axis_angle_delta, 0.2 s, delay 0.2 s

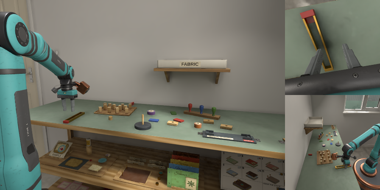R 576 172 857, 0 0 -100, 2 100 0, 46. Base. Camera -366 -519 1163, 95 22 -20, 23 -97 -1

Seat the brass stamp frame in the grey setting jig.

position: -3.9 -3.7 -0.6; rotation: -0.01 0.02 1.00 1.5
base: 0.0 0.0 0.0
